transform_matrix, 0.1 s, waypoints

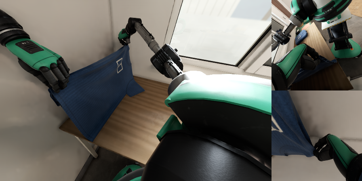R 687 -612 1117, 29 -61 -74, 91 42 1, 2, tips 17 42 122, 22 59 125, 4 58 125, -13 53 122, -27 55 109. L 444 -63 1120, 1 1 -100, 90 44 1, 1, tips 17 -44 122, 21 -61 126, 4 -59 125, -13 -54 122, -27 -55 109. Base. Head -48 38. Camera 101 -64 1330, 47 -58 -66, -74 -67 7
right matrix: -0.308 0.908 0.285 0.687 0.676 0.420 -0.605 -0.612 -0.669 0.007 -0.743 1.117; gripper: 0.002; thumb: 0.017 0.042 0.122; index: 0.022 0.059 0.125; middle: 0.004 0.058 0.125; ring: -0.013 0.053 0.122; little: -0.027 0.055 0.109
left matrix: -0.442 0.897 0.005 0.444 0.897 0.442 0.007 -0.063 0.004 0.008 -1.000 1.120; gripper: 0.001; thumb: 0.017 -0.044 0.122; index: 0.021 -0.061 0.126; middle: 0.004 -0.059 0.125; ring: -0.013 -0.054 0.122; little: -0.027 -0.055 0.109
base: 0.000 0.000 0.000
head: -0.836 0.663

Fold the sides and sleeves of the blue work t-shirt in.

right matrix: -0.310 0.907 0.284 0.688 0.677 0.420 -0.604 -0.612 -0.668 0.005 -0.744 1.122; gripper: 0.001; thumb: 0.016 0.049 0.120; index: 0.021 0.051 0.122; middle: 0.004 0.055 0.123; ring: -0.013 0.054 0.122; little: -0.027 0.056 0.109
left matrix: -0.428 0.904 0.004 0.445 0.904 0.428 0.009 -0.064 0.007 0.008 -1.000 1.126; thumb: 0.019 -0.066 0.111; index: 0.020 -0.041 0.118; middle: 0.004 -0.051 0.122; ring: -0.012 -0.053 0.121
base: 0.000 0.000 0.001
head: -0.835 0.663
